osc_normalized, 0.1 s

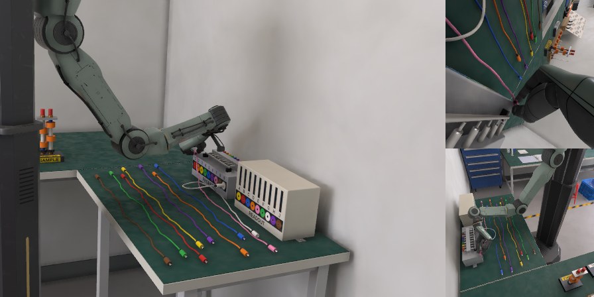R 710 -27 102, 75 35 -57, -56 79 -26, 1, tips 19 42 148, 22 70 150, 8 53 77, -14 51 69. Base. Camera -918 -1265 663, 80 54 -26, 58 -81 8

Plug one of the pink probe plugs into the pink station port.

[0.003, -0.002, -0.011, 0.000, 0.000, 0.000, 1.00, 0.000, 0.000, 0.000, 0.000, 0.000, 0.000, 0.000, 0.000, 0.000, 0.000, -0.003, 0.006, 0.000, 0.000, 0.000]
